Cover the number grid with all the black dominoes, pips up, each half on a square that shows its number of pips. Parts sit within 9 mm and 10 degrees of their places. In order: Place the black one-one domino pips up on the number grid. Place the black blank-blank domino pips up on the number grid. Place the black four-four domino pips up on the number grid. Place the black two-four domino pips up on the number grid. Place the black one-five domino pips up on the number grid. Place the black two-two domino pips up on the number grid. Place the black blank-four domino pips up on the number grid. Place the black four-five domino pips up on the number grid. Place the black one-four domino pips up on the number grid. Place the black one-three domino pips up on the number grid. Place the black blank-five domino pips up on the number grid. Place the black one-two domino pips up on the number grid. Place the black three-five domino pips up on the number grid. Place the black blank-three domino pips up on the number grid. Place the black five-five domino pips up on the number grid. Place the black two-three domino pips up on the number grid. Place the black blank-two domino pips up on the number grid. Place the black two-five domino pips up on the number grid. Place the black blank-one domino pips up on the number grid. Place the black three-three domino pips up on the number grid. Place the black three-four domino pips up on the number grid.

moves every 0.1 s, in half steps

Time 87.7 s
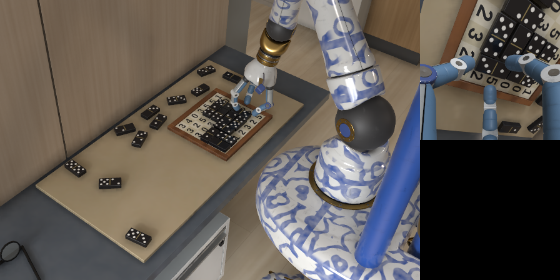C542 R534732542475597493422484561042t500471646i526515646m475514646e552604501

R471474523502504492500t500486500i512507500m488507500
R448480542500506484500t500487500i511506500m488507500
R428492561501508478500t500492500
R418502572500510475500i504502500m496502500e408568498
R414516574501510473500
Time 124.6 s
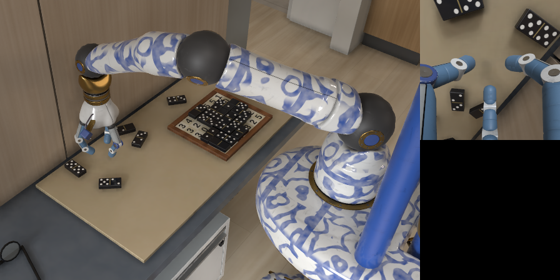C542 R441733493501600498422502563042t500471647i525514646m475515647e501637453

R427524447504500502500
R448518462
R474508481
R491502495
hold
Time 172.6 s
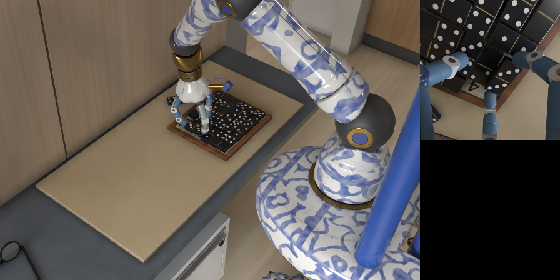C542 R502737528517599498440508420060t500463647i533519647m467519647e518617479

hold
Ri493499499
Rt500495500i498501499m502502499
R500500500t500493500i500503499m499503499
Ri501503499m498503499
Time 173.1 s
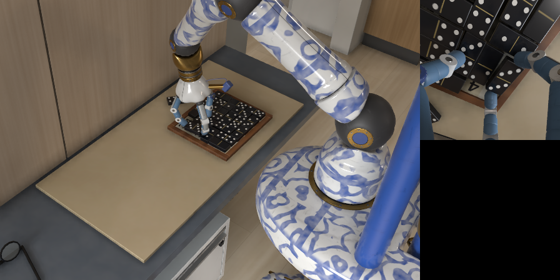C542 R502737528517599498440508420066t500458647i534521647m466521646e518617479

Ri501502499m498503499
Ri502501499m498502499
Ri503500500m497501500
R500494500m497500501
R500484500m497499501
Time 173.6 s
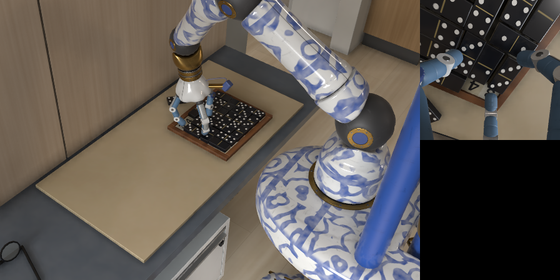C542 R502736528517599498440508420072t500456647i537522646m463523646e518616479

R500476500
R500476500i501500500
R500484500
hold
hold
hold
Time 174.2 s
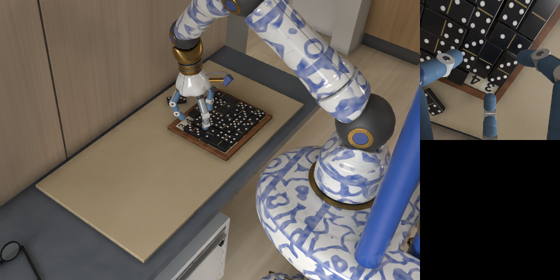C542 R502732528517599498440508420073t500456647i538522646m462522646e520614478

R500490500t500506500i495497500m505497500
R499480506502504501500t500511500i491494500m510495500
R489480528502518505500t500512500i490494500m510494500
R478486554502532508500t500510500i490494500m510494500
R471494575501542510500t500504499i496498499m504497499
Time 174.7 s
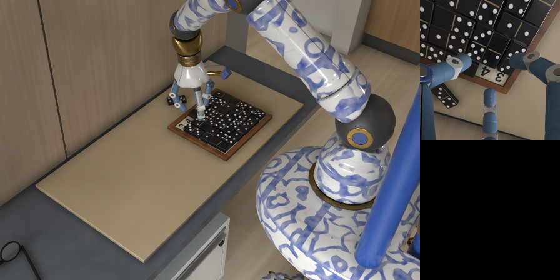C542 R499729534513599497430507428050t500468647i529517646m471517647e521614481

R467502587504550514500t500502500i499500500m501499500
R465518590507554513500t500501500i499500500m501500500e487556550
R465530586508550511500t500504499i496498499m504498499e484564546
R470532568508540511500t500501500i499499500m501499500e487556536
R480526549507530508500t500502500i499499500m502499500e495540527
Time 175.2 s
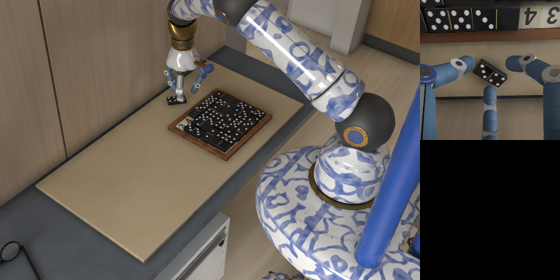C542 R490733556503600498406502466041t500472646i525515646m475514646e518629493

R491516525504516505500t500502500i498499500m502499500e499520515
R497506510t500501500i500499500m501500500e500506504
Rt500499501i500500501m500500501
hold
R498502499t500498500
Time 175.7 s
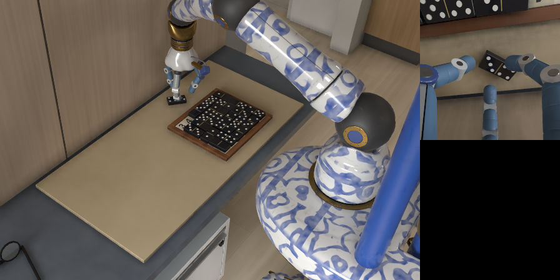C542 R488736559501600500404500472042t500471647i525515647m475514647e517632495

R500516500
R500530500
R500528500
R500518500
hold
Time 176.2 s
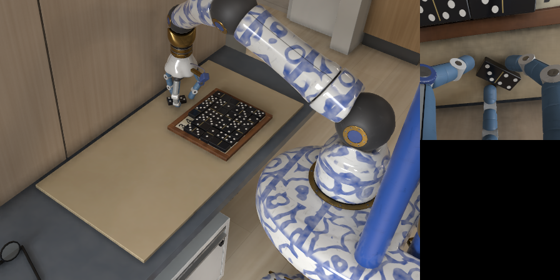C542 R488741559501600500404500472042t500471646i525515647m475514647e517635497

hold
R502500501
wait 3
Rt500505500i495497499m505497499
hold
Ri495497500m505497500
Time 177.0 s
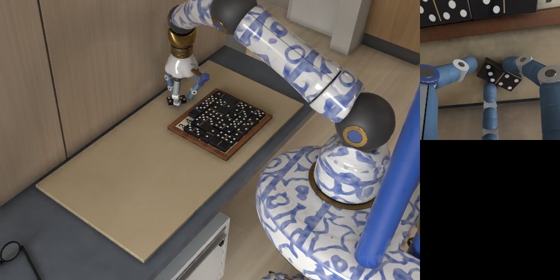C542 R488741559501600500404500472034t500475646i522512646m479512646e517635497

Rt500505500i496498500m504498500
Rt500504500i496498500m503498500
Rt500501500i499499499m501499499
Rt500502499i495497498m505497498
Rt500502498i494497497m507497497
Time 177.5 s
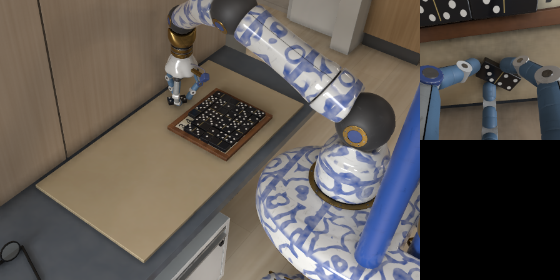C542 R488741559501600500404500472028t500478646i520511646m481510646e517635497

Rt500504498i493497497m508496497
Rt500503499i493497498
Rm507497498
hold
R500488500500502500500
